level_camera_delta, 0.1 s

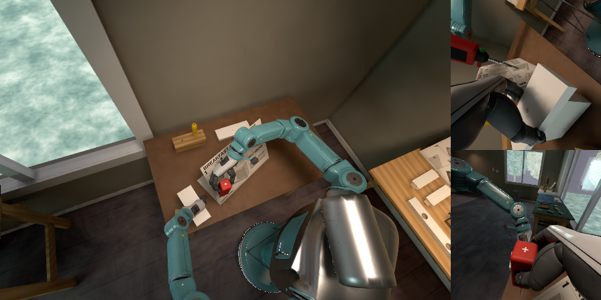R 56 815 244, 15 83 -55, -97 0 -26, 35, tips 8 22 123, 20 71 125, 4 74 126. L -76 996 209, -25 90 34, -81 -1 -58, 69, tips 16 -4 125, 21 -88 125, 4 -89 125. Base. Camera 1910, 7 89 45, 100 -7 0

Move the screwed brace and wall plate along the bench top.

R500499500500500500485t508542482i500471490m501482494 L500500499500507499485t503454490i499532495m500517497 B500500500
